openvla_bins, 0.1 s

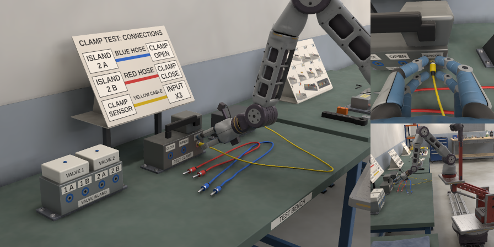R 67 58 1623, -66 34 67, 64 -23 74, 11, tips 18 -14 147, 18 13 146, -18 15 146, -18 -14 146. Base. Camera 620, 1 -95 -31

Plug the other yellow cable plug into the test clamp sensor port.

128 128 128 128 128 128 30 128 128 128 128 128 128 128 128 128 128 129 128 128 128 128
